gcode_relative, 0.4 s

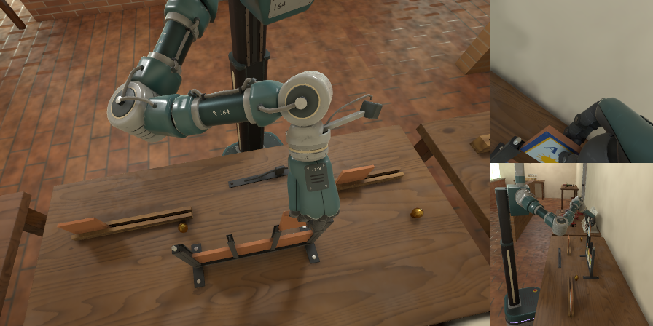R 559 -225 320, 2 -2 -100, 95 -31 3, 4, tips 15 36 124, 23 55 126, 6 55 125, -10 42 56, -22 42 51. Base. Camera 639 -394 775, -45 21 -87, 48 88 -3

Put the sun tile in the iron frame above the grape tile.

G91 G1 X0.2 Y0.3 Z-3.7 A-0.1 B0.1 C0.3 S0.0
